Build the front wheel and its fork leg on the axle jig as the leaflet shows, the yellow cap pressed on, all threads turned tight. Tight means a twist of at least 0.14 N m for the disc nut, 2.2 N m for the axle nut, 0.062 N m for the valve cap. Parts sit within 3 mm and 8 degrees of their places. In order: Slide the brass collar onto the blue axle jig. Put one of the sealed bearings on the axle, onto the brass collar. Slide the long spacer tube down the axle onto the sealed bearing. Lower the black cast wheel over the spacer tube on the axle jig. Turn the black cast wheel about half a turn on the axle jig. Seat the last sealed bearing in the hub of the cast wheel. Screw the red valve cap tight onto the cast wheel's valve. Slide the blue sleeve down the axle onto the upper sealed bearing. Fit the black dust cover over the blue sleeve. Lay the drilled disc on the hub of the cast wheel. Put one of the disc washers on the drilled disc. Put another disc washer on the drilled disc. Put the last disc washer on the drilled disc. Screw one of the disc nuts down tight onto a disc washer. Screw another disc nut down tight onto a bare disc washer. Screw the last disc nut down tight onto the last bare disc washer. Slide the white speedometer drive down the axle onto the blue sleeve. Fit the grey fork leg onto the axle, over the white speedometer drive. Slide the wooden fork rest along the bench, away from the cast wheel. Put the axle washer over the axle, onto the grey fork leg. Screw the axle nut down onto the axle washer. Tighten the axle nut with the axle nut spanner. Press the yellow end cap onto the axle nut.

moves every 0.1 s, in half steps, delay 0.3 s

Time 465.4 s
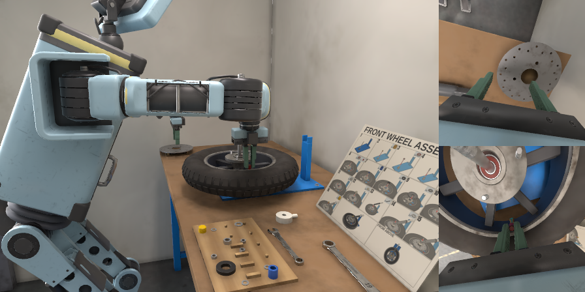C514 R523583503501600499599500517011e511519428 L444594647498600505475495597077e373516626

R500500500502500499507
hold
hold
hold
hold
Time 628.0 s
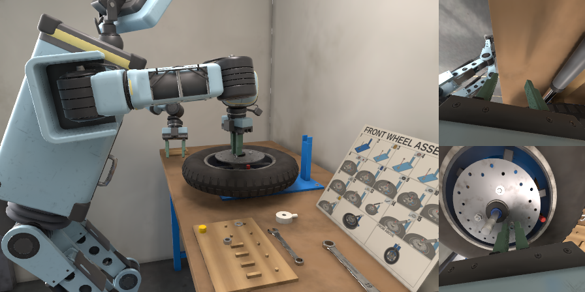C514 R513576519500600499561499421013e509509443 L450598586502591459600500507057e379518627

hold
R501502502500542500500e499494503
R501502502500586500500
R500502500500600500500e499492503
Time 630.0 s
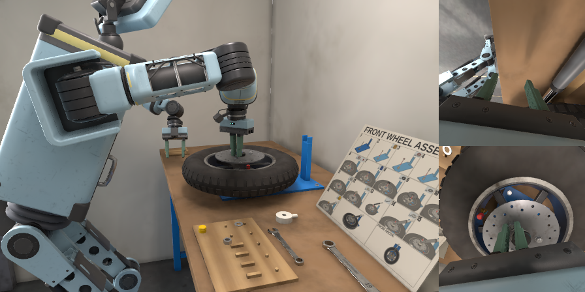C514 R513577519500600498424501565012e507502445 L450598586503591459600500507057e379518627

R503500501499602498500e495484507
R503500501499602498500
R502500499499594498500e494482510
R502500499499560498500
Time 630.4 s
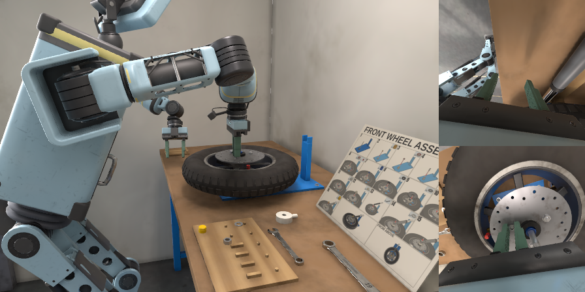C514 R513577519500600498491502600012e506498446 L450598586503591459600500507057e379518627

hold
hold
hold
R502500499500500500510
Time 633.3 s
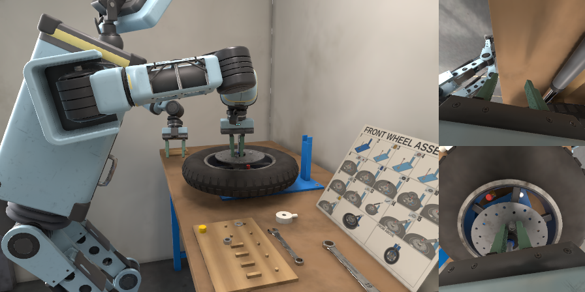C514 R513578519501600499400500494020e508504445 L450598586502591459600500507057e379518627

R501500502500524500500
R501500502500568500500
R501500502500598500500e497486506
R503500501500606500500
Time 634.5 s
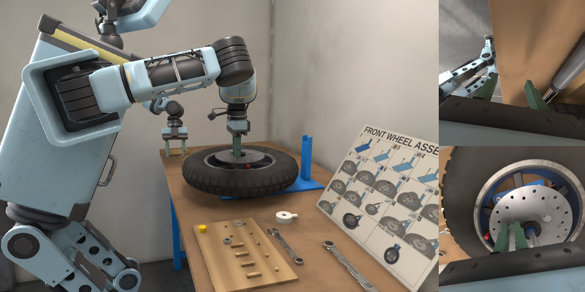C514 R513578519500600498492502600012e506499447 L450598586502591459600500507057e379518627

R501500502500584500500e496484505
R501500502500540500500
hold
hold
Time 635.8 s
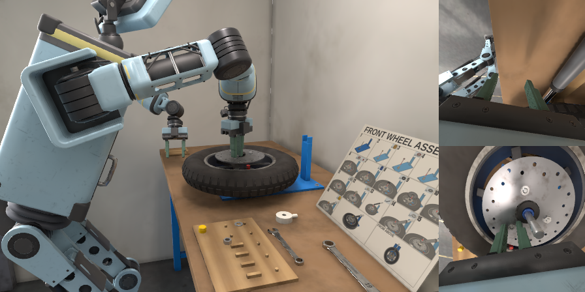C514 R513578519500600498573502569020e505494449 L450598586503591459600500507057e379518627

R501500502501396502500
R501500502501392502500e505514493
R502500499502392499500
R499500498500392500500
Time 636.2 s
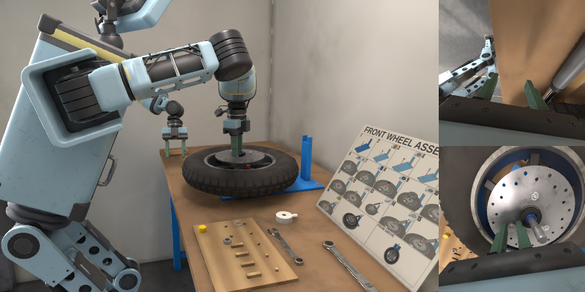C514 R513577519500600498542502591020e505495448 L450598586503591459600500507057e379518627

R500500500500392500500e504516495
R500500500500392500500
R500500500500392500500e503512494
R500504500500392500500
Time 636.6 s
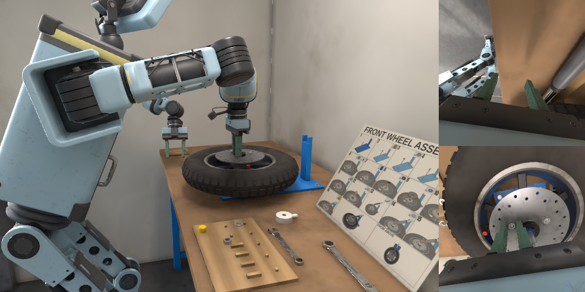C514 R513577519500600498461502592020e507499446 L450598586503591459600500507057e379518627

R500500500500392500500e503510496
R500500500500392500500
R500500500500392500500
R500500500500392500500e502508499
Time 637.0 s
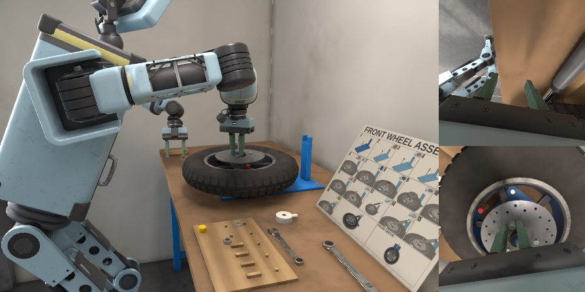C514 R513577519501600499406501534020e508503445 L450598586502591459600500507057e379518627

R500500500500392500500
R500500500500392500500
R500500500500392500500e502510499
R500500500500392500500
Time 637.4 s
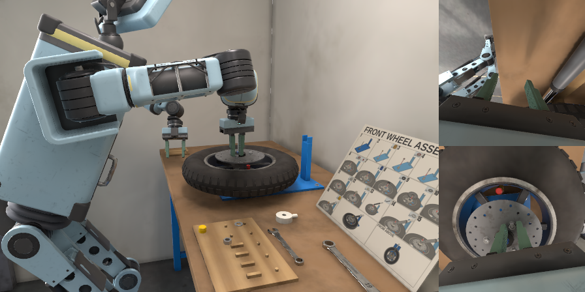C514 R513577519500600499411500454020e508505444 L450598586502591459600500507057e379518627

R500500500500392500500e501508502
R500500500500392500500
R500500500501392502500e500504500
R499502498501392502500
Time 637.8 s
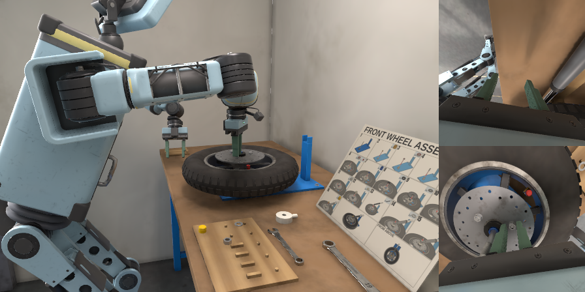C514 R513577519500600499474499403020e509507444 L450598586502591459600500507057e379518627

R500500500500392500500
R500500500500392500500e501506502
R500502500500408500500
R500506500500438500500
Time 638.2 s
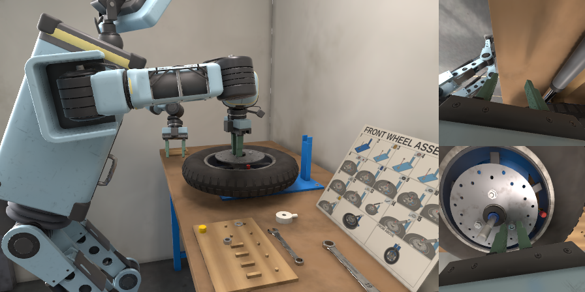C514 R513577519499600499553499415020e509509443 L450598586503591459600500507057e379518627

R500504500500466500500
R500502500500486500500
hold
hold
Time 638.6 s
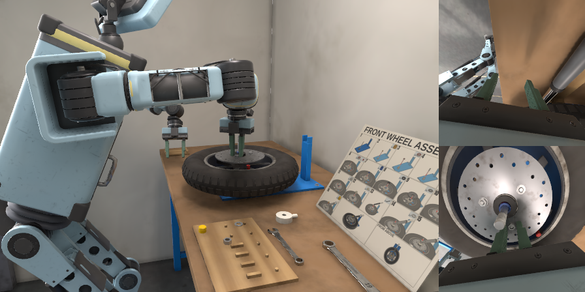C514 R513577519500600498594500466020e509511443 L450598586503591459600500507057e379518627

R500500500500500500480
hold
hold
hold
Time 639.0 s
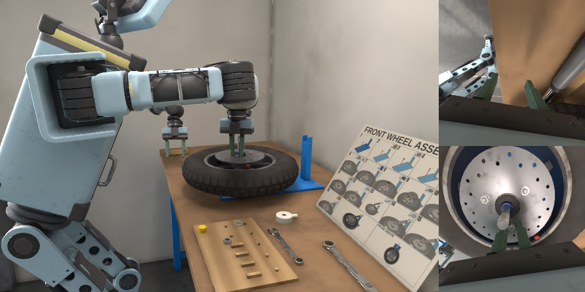C514 R513578519500600498596500472020e509511443 L450598586503591459600500507057e379518627

R502500499500526500500
R502500499500568500500e499490498
R502500499500596500500
R502500499500604500500
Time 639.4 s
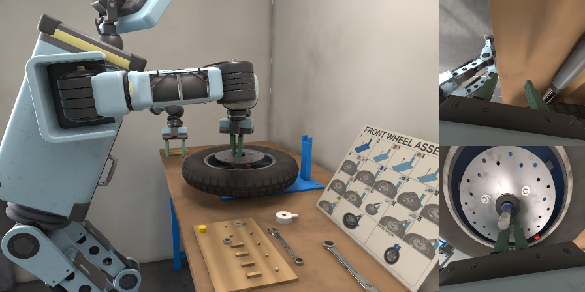C514 R513578519500600498596500473012e509511443 L450598586503591459600500507057e379518627

R502500499499606498500e499490503
R502500499499606498500
R502500499499606498500
R502500499500606500500e499490503
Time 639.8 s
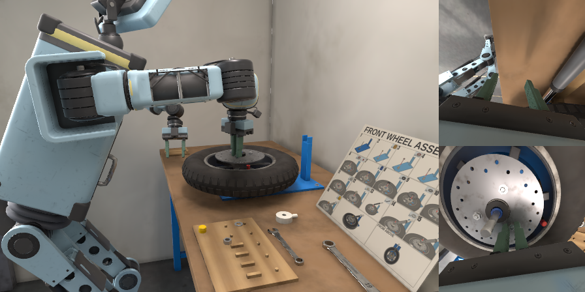C514 R513578519499600499561500421012e509510443 L450598586503591459600500507057e379518627

R502500499500604500500
R503500501497604499500
R503500501497606499500e497490504
R503500501499606498500
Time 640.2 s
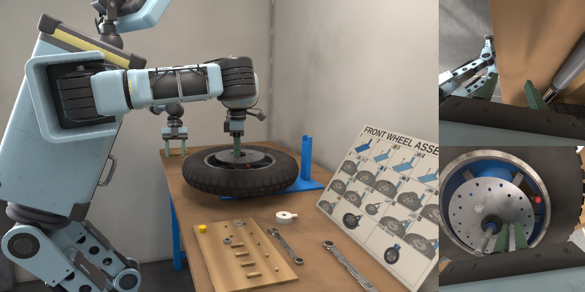C514 R513578519499600499485499401012e509508443 L450598586502591459600500507057e379518627

R503500501499606498500e497486504
R502500499500606500500
R503500501500604500500e497486504
R503500501499604498500
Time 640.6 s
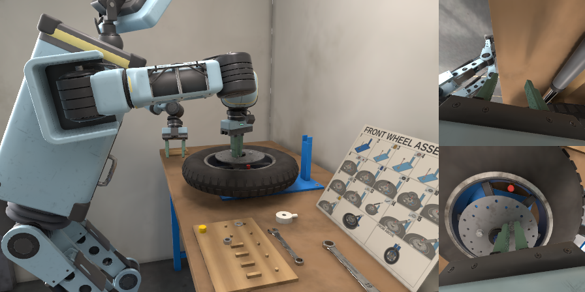C514 R513578519500600499418499442012e508507444 L450598586503591459600500507057e379518627

R503500501499606498500
R501500502500606500500e497486506
R501500502500606500500
R501500502499606498500
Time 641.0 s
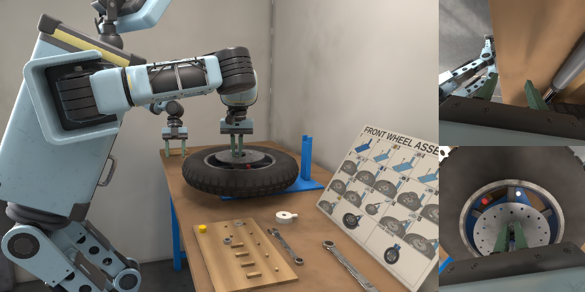C514 R513578519500600499402500519012e508504445 L450598586503591459600500507057e379518627

R501500502499606498500e496486505
R501500502500604500500
R501500502500604500500e495482507
R501500502499606498500
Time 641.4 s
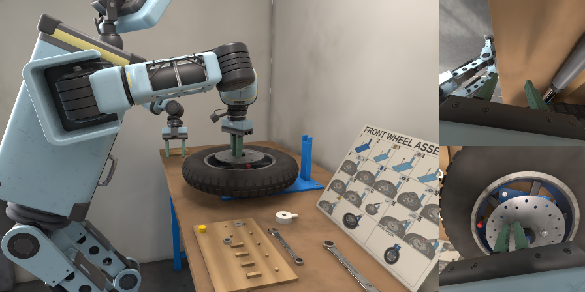C514 R513578519500600498446501584012e507502446 L450598586503591459600500507057e379518627

R501500502499606498500e494482506
R501500502500604500500
R501500502500580500500e495486507
R501500502500540500500
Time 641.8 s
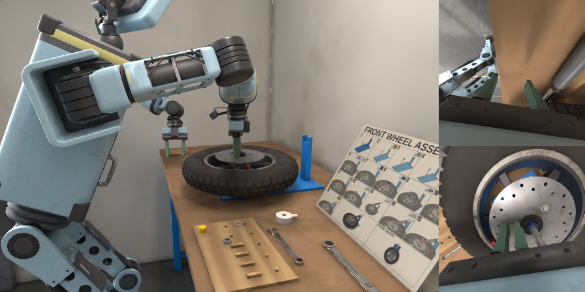C514 R513578519500600498523502597012e506498447 L450598586502591459600500507057e379519627

hold
hold
R501500502500498500510
R501500502500498500508
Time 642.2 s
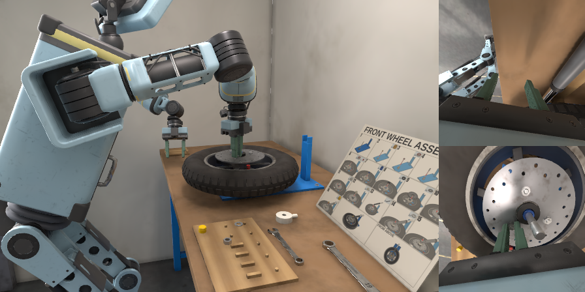C514 R513578519500600498572502569012e505496448 L450598586503591459600500507057e379519627

hold
hold
R499500503502496499500
R499496503502484499500
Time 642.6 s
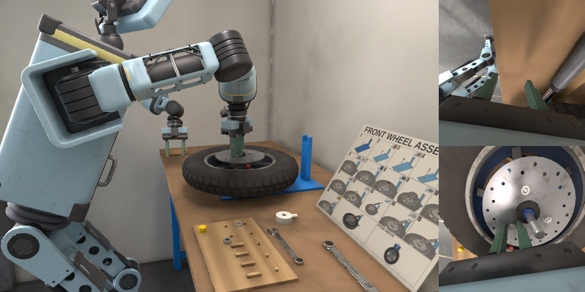C514 R513578519500600498572502569020e505496448 L450598586503591459600500507057e379519627

R499492503500466500500
R499494503500432500500
R501498502503404501500e505512493
R501498502501392502500
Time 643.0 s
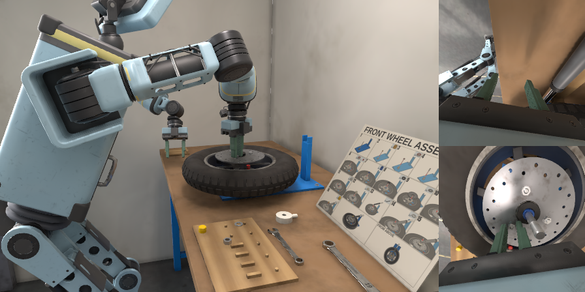C514 R513578519500600498569501572019e505496448 L450598586503591459600500507057e379519627

R501500502500392500500
R499502503502392499500e504514495
R497500504503390501500
R499498503501390502500
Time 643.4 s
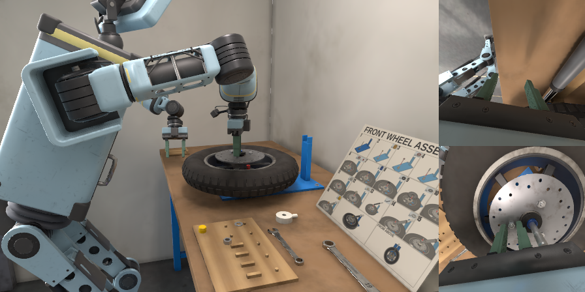C514 R513577519500600498512502599019e506498447 L450598586503591459600500507057e379518627

R502500499500392500500e504512498
R502502499500392500500
R500500500500392500500e503512496
R500500500500392500500
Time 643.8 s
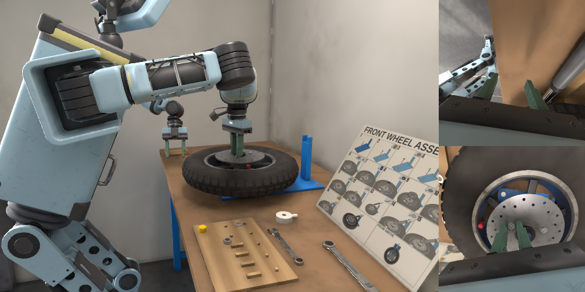C514 R513577519500600499435501576020e507502445 L450598586503591459600500507057e379518627

R498500501500392500500e502510495
R499502498500392500500
R500500500500392500500e501504497
R500500500501392502500
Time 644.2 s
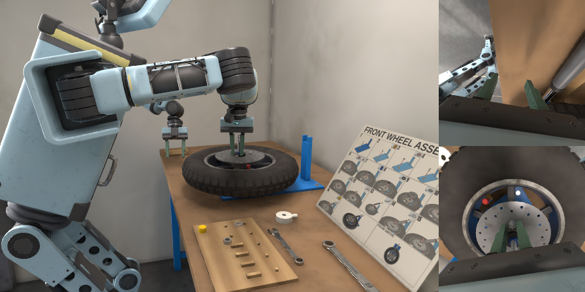C514 R513577519500600499400500504020e508505444 L450598586503591459600500507057e379518627

R500500500501392502500
R500500500500392500500e501506497
R500500500500392500500
R500500500500392500500e500504500
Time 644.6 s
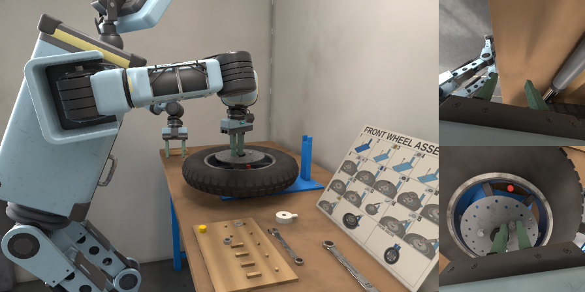C514 R513577519500600499430499429020e508507444 L450598586502591459600500507057e379518627

R502500499500392500500
R500500500502392499500
R500502500501392502500e501506497
R500500500500392500500
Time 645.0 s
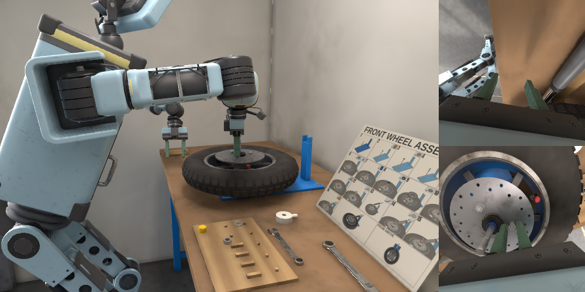C514 R513577519500600498505499400020e509508444 L450598586503591459600500507057e379518627

R500500500500398500500
R499504498500422500500e501508502
R500508500501452502500
R500506500500478500500
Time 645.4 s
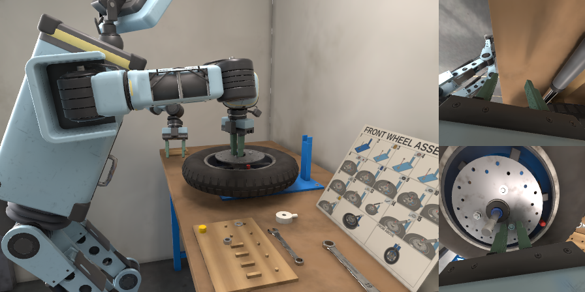C514 R513577519500600499577499436020e509510443 L450598586502591459600500507057e379518627

R500502500500494500500
hold
R500500500500500500480
hold
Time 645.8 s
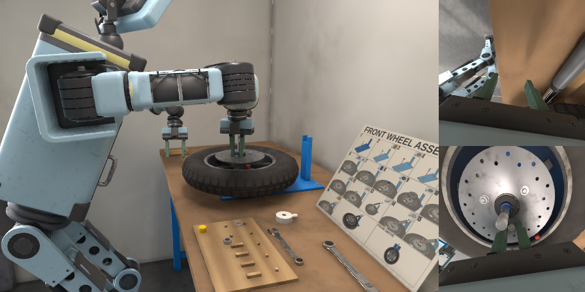C514 R513578519500600498596500472020e509512443 L450598586502591459600500507057e379518627

hold
hold
R503500501500508500500
R503500501500546500500e499494503
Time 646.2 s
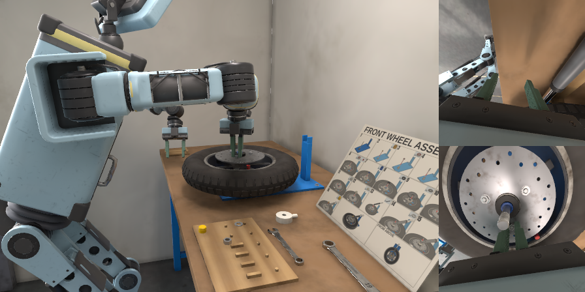C514 R513578519500600498596500472012e509512443 L450598586503591459600500507057e379518627

R503500501500584500500
R503500501499602498500e499492498
R503500501499606498500
R503500501499608498500e499492498
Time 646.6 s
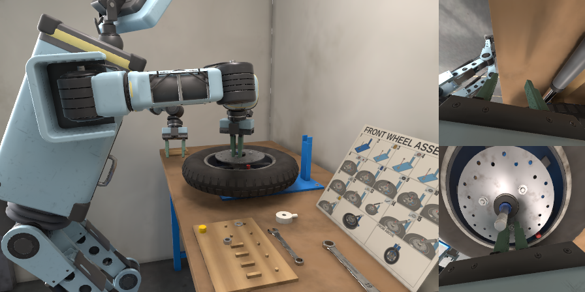C514 R513578519499600498591500458012e509511443 L450598586503591459600500507057e379518627

R503500501499608498500
R503500501499606498500e499492503
R503500501499606498500
R503500501499608498500e498488501
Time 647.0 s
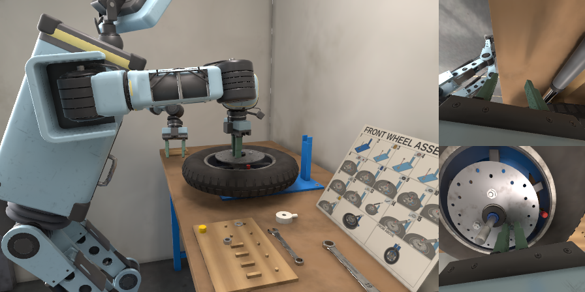C514 R513578519499600499535499406012e509510443 L450598586503591459600500507057e379518627

R503500501499608498500
R503500501499606498500e498490501
R502500499499606498500
R502500499499606498500e498488505
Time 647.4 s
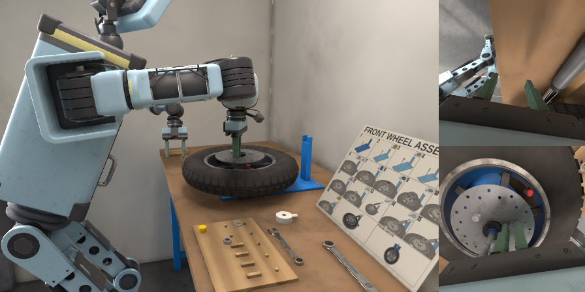C514 R513578519499600499457499410012e509509444 L450598586503591459600500507057e379518627

R502500499500606500500
R502500499500606500500e497486504
R502500499500606500500
R502500499500606500500e497486504
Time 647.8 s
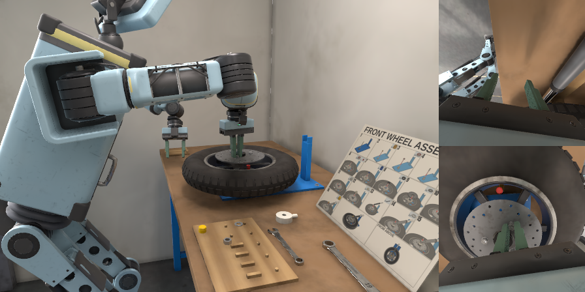C514 R513578519500600499405500469012e508507444 L450598586502591459600500507057e379518627

R502500499497606499500
R500500500497606499500
R500500500500606500500e497486506
R500500500500604500500
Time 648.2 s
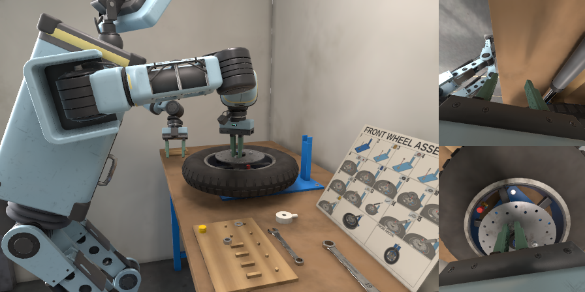C514 R513578519500600499412501548012e508504445 L450598586502591459600500507057e379518627

R500500500499604498500
R500500500499606498500e496484505
R500500500500606500500
R500500500500604500500e495482507
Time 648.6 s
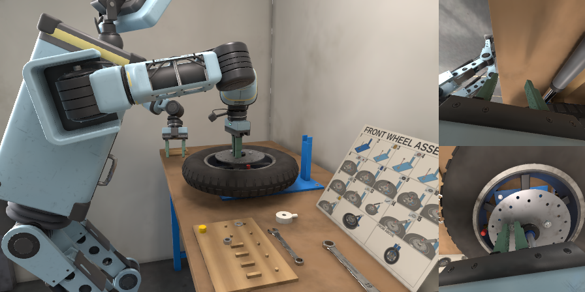C514 R513578519500600498473502596012e507501446 L450598586503591459600500507057e379518627

R501500502500598500500
R501500502500562500500
hold
hold
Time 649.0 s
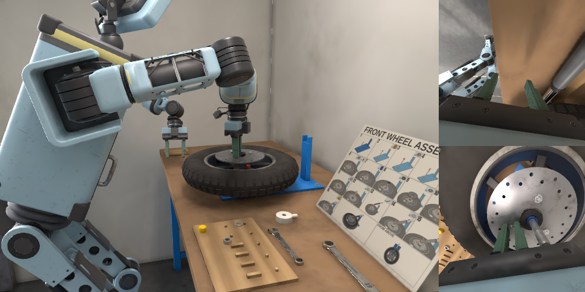C514 R513578519500600498551501586012e506498447 L450598586502591459600500507057e379518627

hold
R501500502500500500510
R501500502500500500508
hold
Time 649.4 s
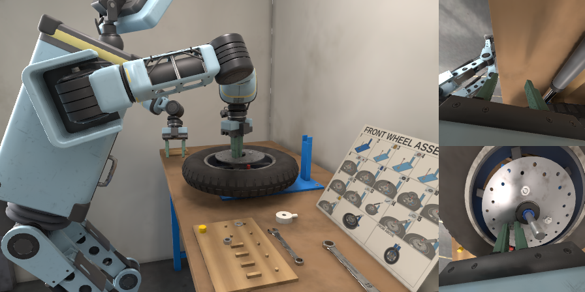C514 R513578519500600498572501569012e506497447 L450598586503591459600500507057e379519627

hold
R499496503500490500500
R499492503500474500500
R501490502502448499500e502502499
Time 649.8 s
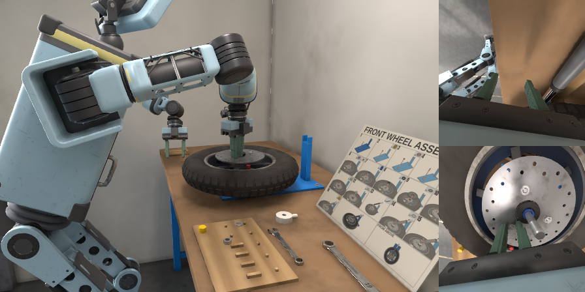C514 R513578519500600498573502568019e506497447 L450598586503591459600500507057e379519627

R501494502502418499500e503508494
R499498503503398501500
R501502502501390502500e504514495
R502500499500390500500
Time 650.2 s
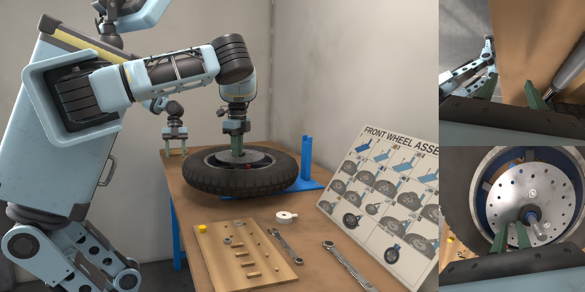C514 R513577519500600498551502586020e506497447 L450598586503591459600500507057e379518627

R500498500500392500500
R500500500500392500500e503510496
R500502500500392500500
R500500500500392500500
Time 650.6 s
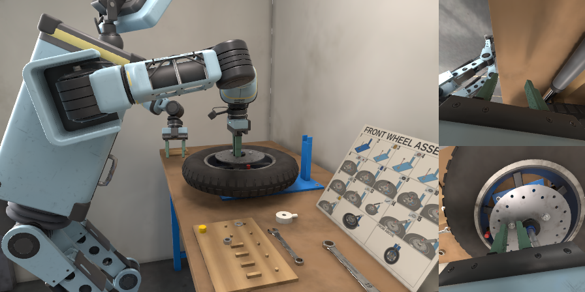C514 R513577519500600498471502596020e507500446 L450598586502591459600500507057e379518627

R500500500500392500500e503512496
R500500500500392500500
R500500500501392502500e503510496
R500500500501392502500
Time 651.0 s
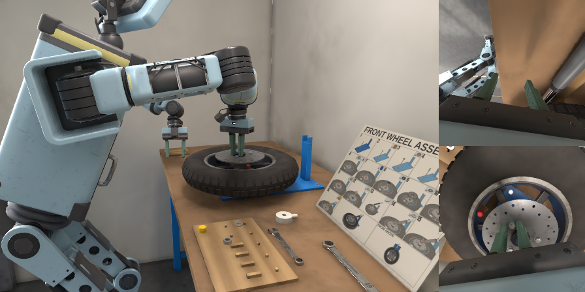C514 R513577519501600499410501544020e508504445 L450598586502591459600500507057e379518627

R500498500500392500500e501508497
R500500500500392500500
R500502500500392500500e501506497
R500502500500392500500
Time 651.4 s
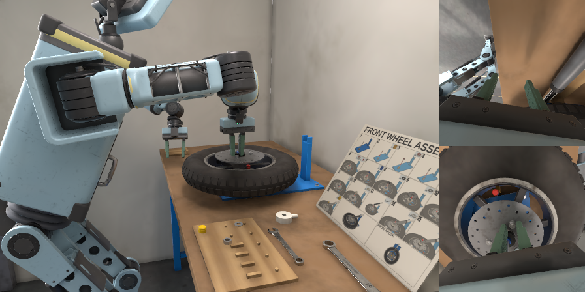C514 R513577519500600499407499463020e508506444 L450598586502591459600500507057e379519627

R500498500500392500500
R500500500500392500500e500504500
R500502500501392502500
R500500500501392502500
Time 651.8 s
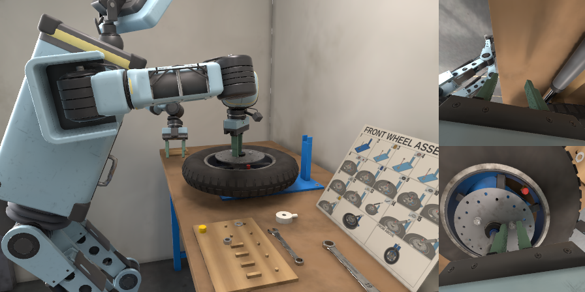C514 R513577519500600499464499407020e509508444 L450598586502591459600500507057e379518627

R500500500502392499500e501504497
R500500500502392499500
R500500500500392500500
R500504500500408500500e501508502
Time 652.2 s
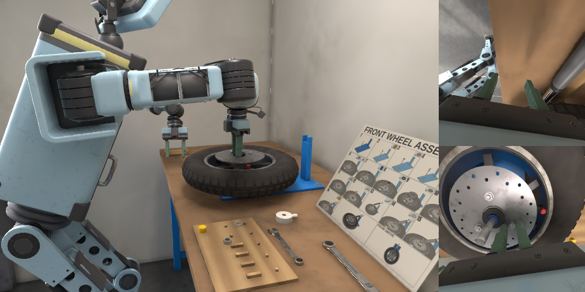C514 R513577519499600499544499410020e509510443 L450598586502591459600500507057e379518627

R500508500500438500500
R500508500500466500500
R500504500500486500500
hold
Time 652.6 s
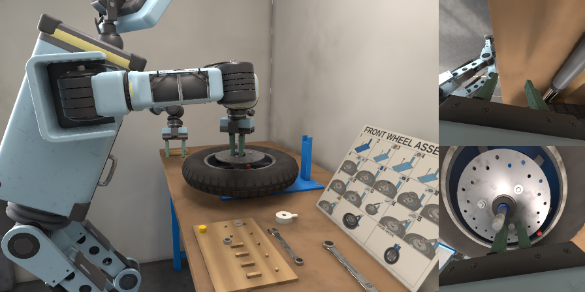C514 R513577519500600499593499462020e509511443 L450598586502591459600500507057e379518627

hold
R500500500500500500480
hold
hold
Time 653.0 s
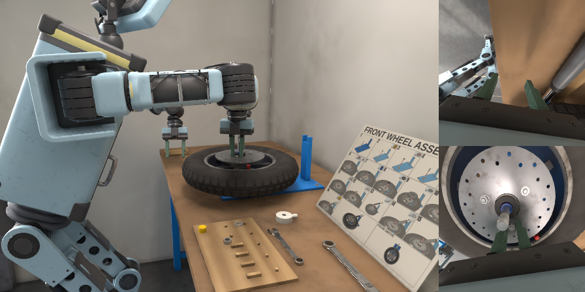C514 R513578519500600498596500472020e509512443 L450598586503591459600500507057e379518627

hold
R502500499500526500500
R502500499500568500500e500492500
R502500499500596500500
